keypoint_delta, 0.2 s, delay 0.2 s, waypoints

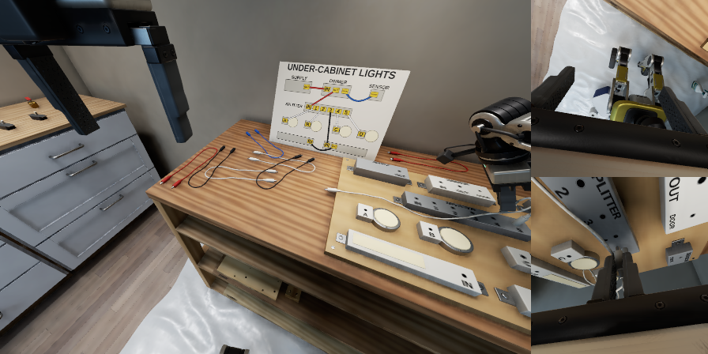R 551 311 266, 47 82 -32, 55 0 83, 10. L -149 86 186, 0 100 0, 99 0 -15, 110. Base. Head 8 41. Camera 400, 0 66 75, 100 0 0

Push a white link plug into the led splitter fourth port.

R500509501506499507495499490 L500500500 B500500500
